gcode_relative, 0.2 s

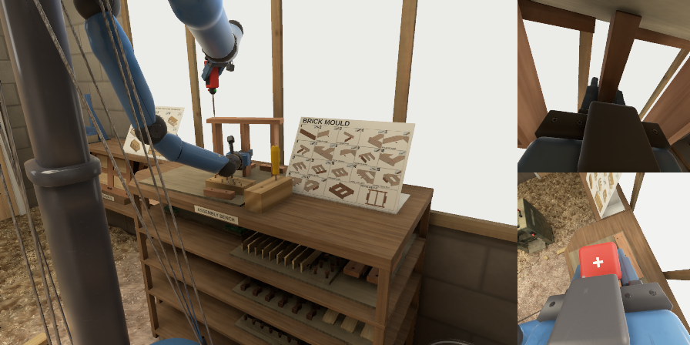R 542 406 430, -2 72 -69, 100 3 1, 46. L 633 301 107, 87 49 0, -49 87 0, 22. Base. Camera -261 -782 455, 63 72 -30, 74 -67 -3

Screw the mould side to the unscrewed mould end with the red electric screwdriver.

T1 G91 G1 X0.0 Y0.0 Z0.0 A0.0 B0.0 C0.0 S36.5
T2 G91 G1 X0.0 Y0.0 Z0.0 A0.0 B0.0 C0.0 S0.1
